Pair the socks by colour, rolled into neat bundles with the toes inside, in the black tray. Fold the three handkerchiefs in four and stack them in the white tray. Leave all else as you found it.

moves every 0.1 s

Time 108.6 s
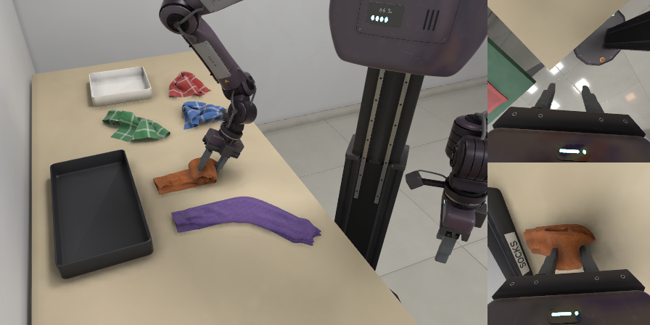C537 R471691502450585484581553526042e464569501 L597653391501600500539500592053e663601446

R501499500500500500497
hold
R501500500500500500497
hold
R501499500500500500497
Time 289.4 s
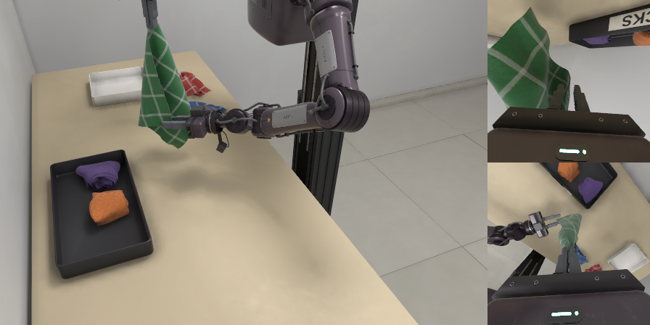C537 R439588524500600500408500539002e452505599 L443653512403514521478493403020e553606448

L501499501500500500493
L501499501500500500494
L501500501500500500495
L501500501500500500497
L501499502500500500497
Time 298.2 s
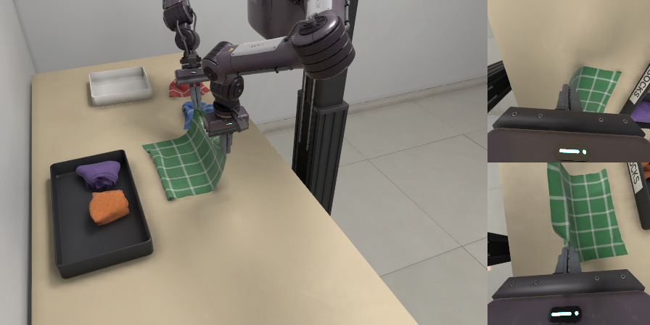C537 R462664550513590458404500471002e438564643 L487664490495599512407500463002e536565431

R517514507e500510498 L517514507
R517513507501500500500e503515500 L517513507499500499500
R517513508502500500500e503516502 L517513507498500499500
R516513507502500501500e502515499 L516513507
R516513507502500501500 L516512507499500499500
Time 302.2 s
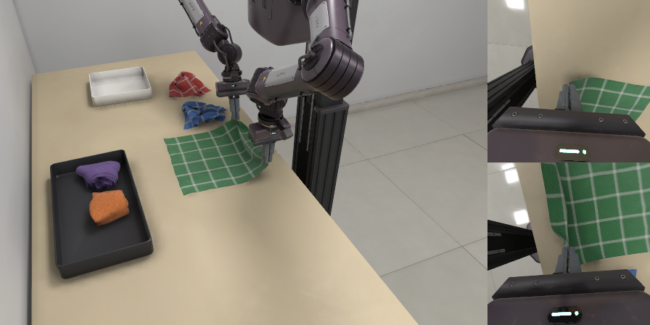C537 R493681562508594467403500476002e443586644 L517680502498600506407501463002e541576433

R493489502503503499500 L489489499501502498500
R490488502503504499500 L486488498500502496500
R488489501503503499500 L485489498500502496500
R487490500504503499500 L484490498501502497500
R487491499504504499500 L484491497501501497500e483492502
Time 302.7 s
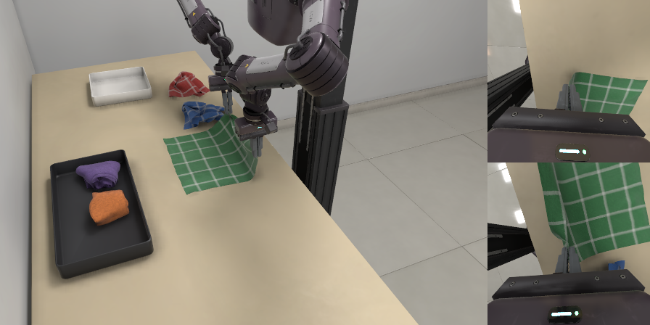C537 R487675563508596472402503482002e441582643 L509675501504600508406506466002e534574433

R487493497503504499500 L484492496500501496500e482494501
R486494496503503499500 L483494495500502496500e483497503
R483495496504505498500 L482496495501502495500e483496503
R482496495504507496500 L481496494502501494500
R481496493504507495500 L480496494502500493500
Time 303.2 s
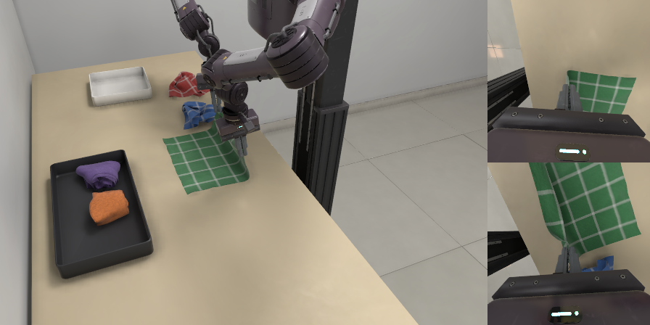C537 R477672560511597478401509493002e438578639 L498672497514598510407517468002e525571434

R479497493505507495500 L480497494501500493500
R478497493505507495500 L479497493501500493500
R479498493504507495500 L479498493502500492500
R479500493504508494500 L479500493502500492500
R480503493504508494500 L480503494501501493500e473497513
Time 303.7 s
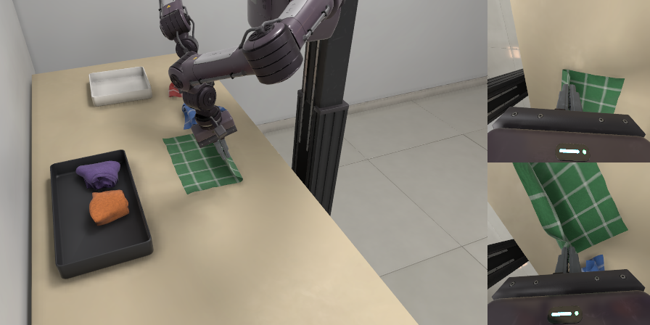C537 R465671556518597484402519507002e436576634 L487671493527595513410530469002e514571439

R481506494503508494500 L481506494501501493500e471494515
R481509494503508494500 L481509494501500493500e469494518
R482511494503508493500 L482510494500500493500e468496521
R483511495503508493500 L483510494500501493500e472502522
R485511495502508495500 L484511495501501494500e478507521
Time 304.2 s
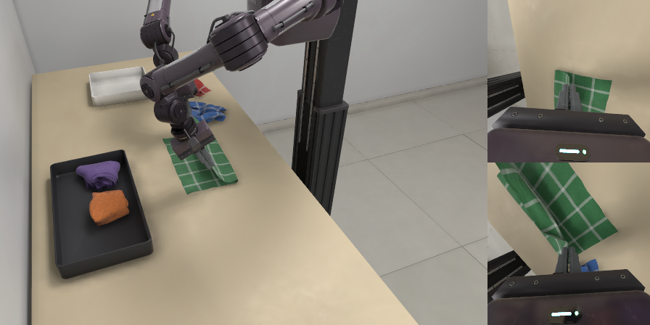C537 R454677552529595487408531525002e435578628 L475677489542590514415544471002e498569448

R486511495501507496500 L486512495502500495500e479510521
R487513496500506495500 L488513495502500495500
R487514496500506495500 L488514496501500495500
R488515496500506495500 L489515496501500496500
R490514497500505496500 L490515497502500496500
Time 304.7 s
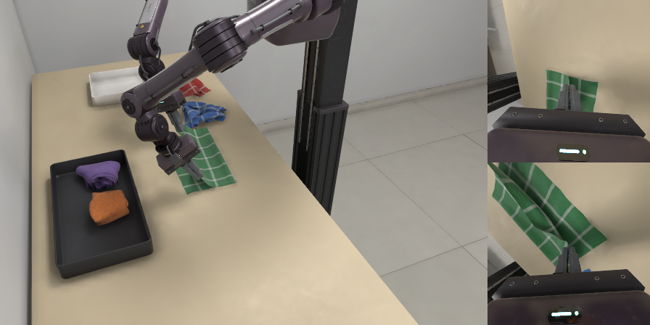C537 R446685549536592484415540536002e435582624 L468685487550585517420553472002e489576460

R494508498500503498500 L495508498
R499502499
L502499500
hold
hold
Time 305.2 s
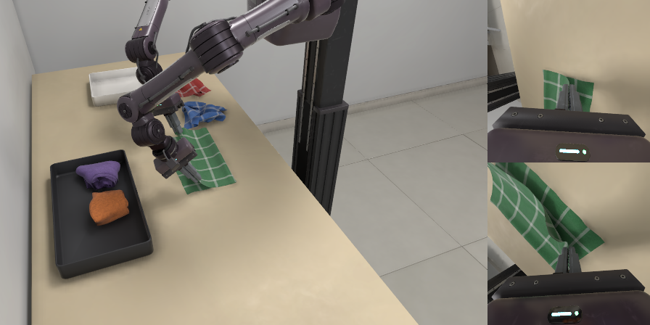C537 R445686549537591483416540537002e435583622 L467686487551584518420554473002e486578464

hold
hold
hold
hold
R496500499500500498500 L500500500500499499500
R491501498499499496500 L498502500501498498500
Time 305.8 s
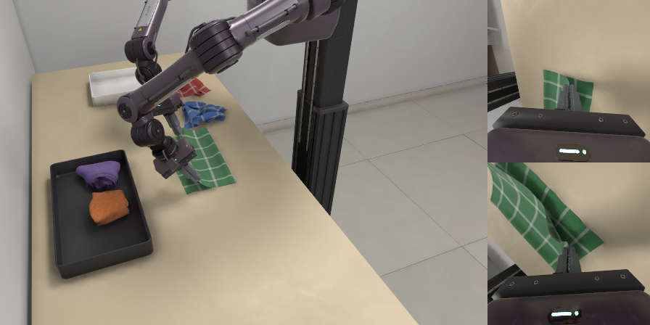C537 R445687549537591483417541537002e435583622 L466686487551584518421554473002e486578465

R490501498498499496500 L497503500501498497500
R492502498498499496500 L498503500500498498500
R495503499498500496500 L498504500500499498500
R498505499499500497500 L500505499
R499507499499500498500 L500506500501500499500
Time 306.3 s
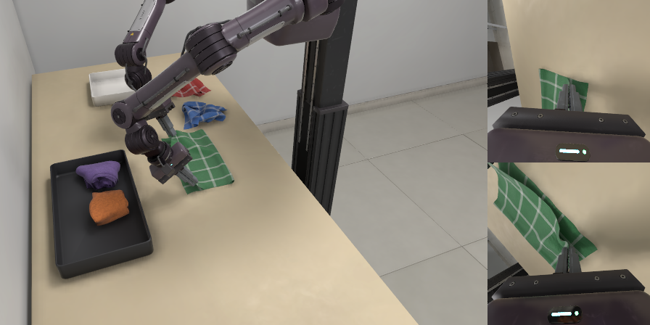C537 R440688548544587481420549535002e435585617 L464689486555581521424558471002e483583473

R499508499499501498500 L499507499
R499509500499501497500 L500508499500500499500e494512524
R500509500499501497500 L500507499500500499500e494511524
R501506500 L500504500e497508517
Le498504509
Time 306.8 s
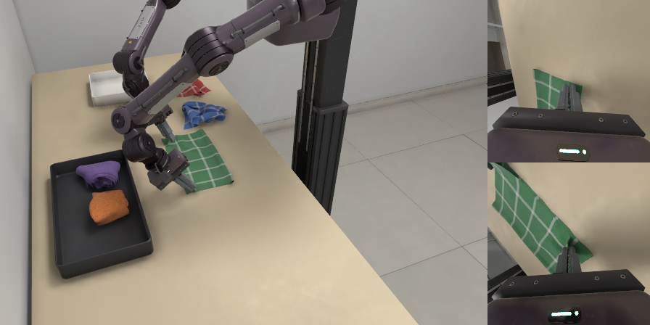C537 R439693547549585479423553535002e436588614 L463693485556580521425560471002e481587482

hold
R501499500
R501499500500500500510 L503498501500500500510
R500499500500500501509 L502498501500500500509
R500498501500500501520 L502497500500500501520
